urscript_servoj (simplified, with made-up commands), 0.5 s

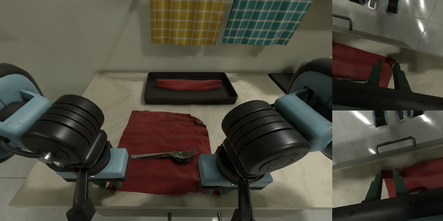R joints 149 33 -110 138 100 -71 100, 332 -117 844, 0 0 -100, 1 100 0, 25. L joints 140 38 -103 137 -83 80 -83, 346 132 842, 0 1 -100, -1 100 1, 26. Torso joints 300. Base. Head 0 45. Camera 228 0 1203, 71 0 -71, 0 -100 0
right: servoj([2.5943, 0.5748, -1.9196, 2.4120, 1.7421, -1.2413, 1.7539])
right: rq_move(196)
left: servoj([2.4423, 0.6642, -1.7907, 2.3912, -1.4509, 1.3890, -1.4449])
left: rq_move(195)
set_torso([0.300])
set_base([0.000, 0.000, 0.0000])
set_head([0.0011, 0.7841])

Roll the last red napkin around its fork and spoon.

right: servoj([2.5609, 0.5637, -1.9414, 2.4067, 1.6935, -1.2293, 1.7652])
left: servoj([2.4118, 0.6606, -1.8125, 2.3905, -1.4982, 1.3767, -1.4460])
